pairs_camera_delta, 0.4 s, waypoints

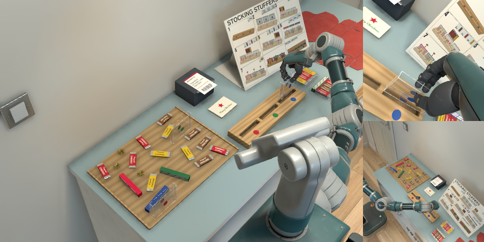R 411 -163 1552, 1 69 72, -76 -47 46, 9, tips 15 35 124, 23 59 126, 6 59 125, -10 42 56, -22 41 51. Base. Camera 1149, -2 -69 -73

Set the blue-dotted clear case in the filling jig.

position x=+6 y=+4 z=+15 rotation rx=+0.2 ry=+2.2 rz=+1.7 grip=-9 thumb thumb_x=+1 thumb_y=+19 thumb_z=-7 index index_x=-2 index_y=-11 index_z=-4 middle middle_x=+0 middle_y=-9 middle_z=-5 ring ring_x=+0 ring_y=+0 ring_z=+1 little little_x=+0 little_y=+0 little_z=+0 | base forward=+0 left=+0 turn_left=+0.0
